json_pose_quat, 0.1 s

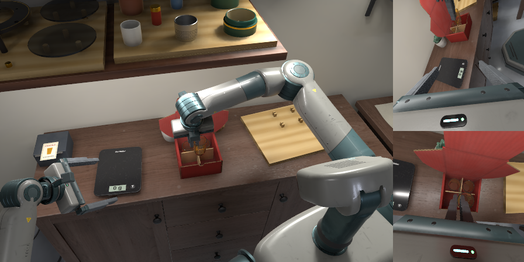R 590 50 142, 30 -17 -94, -29 -95 8, 9. L 544 384 179, 34 -67 -66, -92 -10 -38, 128. Base. Camera -77 363 961, 63 -30 -72, -44 -90 -1
{"right": {"position": [0.590, 0.050, 0.142], "rotation": [0.065, 0.975, -0.139, 0.164], "gripper": 0.009}, "left": {"position": [0.544, 0.384, 0.179], "rotation": [0.116, 0.624, -0.662, 0.397], "gripper": 0.128}, "base": [0.000, 0.000, 0.000]}

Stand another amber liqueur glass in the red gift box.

{"right": {"position": [0.596, 0.084, 0.140], "rotation": [0.058, 0.975, -0.135, 0.168], "gripper": 0.008}, "left": {"rotation": [0.115, 0.624, -0.663, 0.398]}}
